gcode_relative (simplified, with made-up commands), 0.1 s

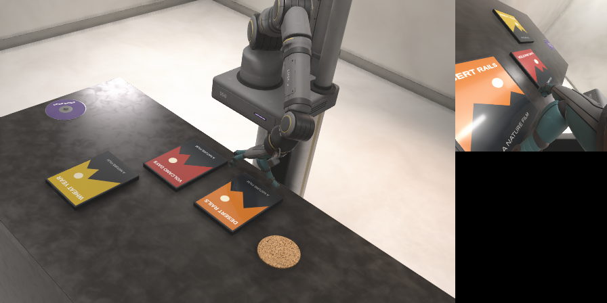R 388 282 44, 0 11 -99, 8 -99 -11, 81, tips 13 -31 89, 18 110 89, 3 110 91. Camera 1227 895 879, -62 -52 -59, -70 71 10

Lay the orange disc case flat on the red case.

G91 G1 X-1.5 Y1.2 Z-2.6 A-0.7 B-0.5 C-0.6 S80.6
